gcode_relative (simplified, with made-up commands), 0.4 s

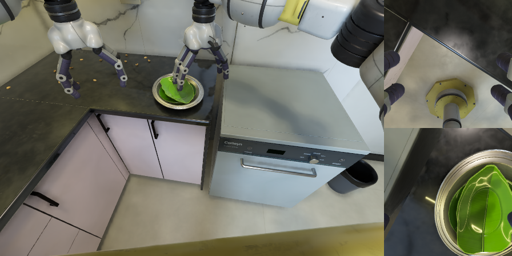R 850 -112 976, -2 0 -100, -31 95 1, 202, tips 29 -117 235, 29 117 235, -29 116 235, -29 -116 235. L 779 317 1016, 1 0 -100, 32 -95 1, 151, tips 29 88 235, 29 -88 235, -29 -88 234, -29 88 235. Camera 148 -7 1427, 66 -6 -75, -9 -100 0

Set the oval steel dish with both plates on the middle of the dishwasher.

T1 G91 G1 X29.2 Y81.4 Z-13.0
T2 G91 G1 X-11.4 Y27.4 Z4.2 A0.0 B0.0 C0.0 S150.3
